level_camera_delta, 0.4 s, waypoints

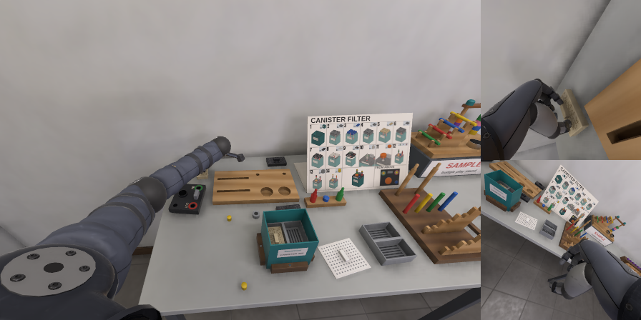R 492 338 -7, 0 100 0, 2 0 100, 22, tips 16 21 124, 15 73 125, 6 43 74, -10 40 66, -21 39 60. L -167 596 697, -50 87 -6, 13 0 -99, 21, tips 15 -22 124, 15 -72 126, 6 -44 74, -10 -41 66, -22 -39 60. Base. Head 33 39. Camera 629, 0 62 78, 100 0 0

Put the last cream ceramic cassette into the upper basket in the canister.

R499500500500501500500t500500500i500500501m500500499r500500500l500500500 L499500500500499499494t501498500i500507499m500500500r500500499l500500499 B500500500 E498500
